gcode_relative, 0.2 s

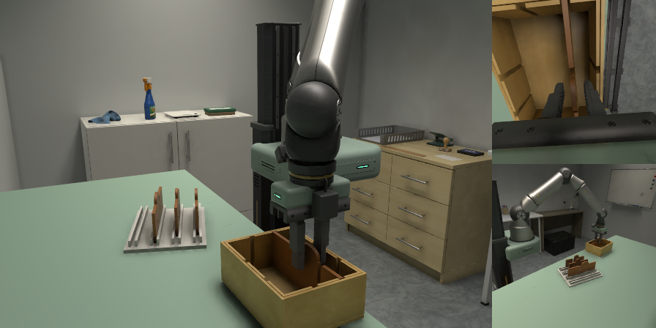R 518 -313 69, 0 0 -100, -2 100 0, 28. Camera 997 -644 361, -88 42 -24, 43 90 -1

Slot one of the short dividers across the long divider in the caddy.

G91 G1 X0.0 Y0.1 Z3.7
